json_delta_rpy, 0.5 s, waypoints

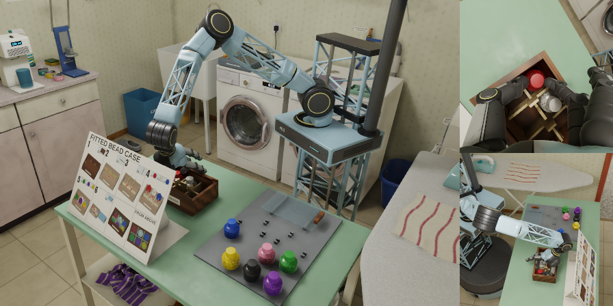R 672 -75 893, -30 -42 -86, -94 27 20, 29, tips 0 -27 175, 30 104 172, 0 25 178, -30 104 171. Camera 1099 1036 1670, -45 -74 -51, -86 51 1

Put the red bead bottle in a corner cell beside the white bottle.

{"arm": {"position": {"x": 3.1, "y": 10.6, "z": 17.1}, "rotation": {"roll": 0.0, "pitch": 0.0, "yaw": -0.1}, "thumb": {"thumb_x": 0.0, "thumb_y": -0.8, "thumb_z": -0.1}, "index": {"index_x": 0.0, "index_y": 0.1, "index_z": -0.1}, "middle": {"middle_x": 0.0, "middle_y": -1.1, "middle_z": -0.3}, "ring": {"ring_x": 0.0, "ring_y": -0.5, "ring_z": 0.3}}}
